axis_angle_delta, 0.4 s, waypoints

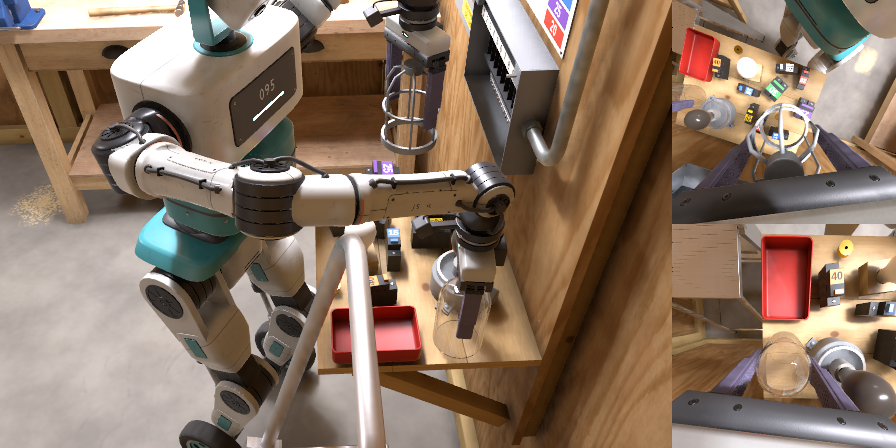R 568 -101 81, 0 0 -100, -38 92 0, 84. L 350 170 253, 0 0 -100, -85 53 0, 106. Base. Camera 699 -778 902, -35 64 -69, 89 46 -2

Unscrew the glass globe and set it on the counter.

right position: 0.0 0.0 -0.2; rotation: -0.61 0.79 -0.01 0.1; gripper: 9.4
left position: 0.1 0.0 0.0; gripper: 9.4
base: 0.0 0.0 0.0
